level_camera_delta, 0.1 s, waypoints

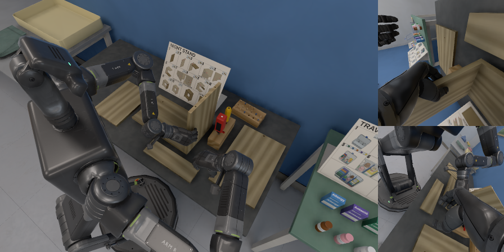R 64 808 337, 3 100 5, -82 -1 58, 45, tips 15 17 124, 21 77 125, 4 77 125, -12 78 122, -27 79 109. L 10 882 556, 47 57 68, -76 -14 64, 9, tips 20 -34 124, 20 -59 125, 4 -57 125, -12 -55 122, -28 -55 110. Base. Camera 1050, 0 83 56, 100 0 0

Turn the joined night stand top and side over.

R500500500499500500501t500500500i500500500m500500500r500500500l500500501 L528450538493499504491t494474489i500514495m500508496r501504498l500499500 B500499500
